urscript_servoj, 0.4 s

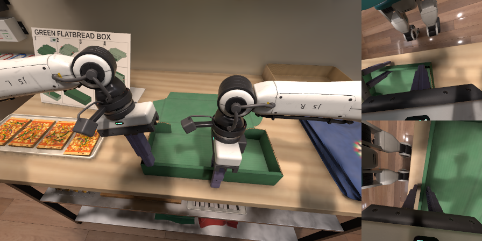R joints 92 27 -97 109 -84 84 -8, 364 -70 22, -11 0 -99, 99 0 -11, 30. L joints 92 46 -89 117 -77 80 -111, 370 111 74, -10 -25 -96, 0 97 -25, 0. Torso joints 332. Base. Head 5 45. Camera 148 7 454, 71 6 -71, 9 -100 0
servoj([1.6026, 0.4682, -1.6982, 1.9040, -1.4635, 1.4690, -0.1476]) # right
rq_move(195) # right
servoj([1.6072, 0.8071, -1.5613, 2.0348, -1.3481, 1.3898, -1.9440]) # left
rq_move(255) # left
set_torso([0.332])
set_base([0.000, 0.000, 0.0000])
set_head([0.0881, 0.7864])

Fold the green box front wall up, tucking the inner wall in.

servoj([1.6106, 0.4669, -1.6938, 1.9084, -1.4693, 1.4696, -0.1407]) # right
servoj([1.5940, 0.7970, -1.5738, 2.0256, -1.3632, 1.3853, -1.9463]) # left
set_torso([0.331])
set_base([0.000, 0.000, -0.0001])
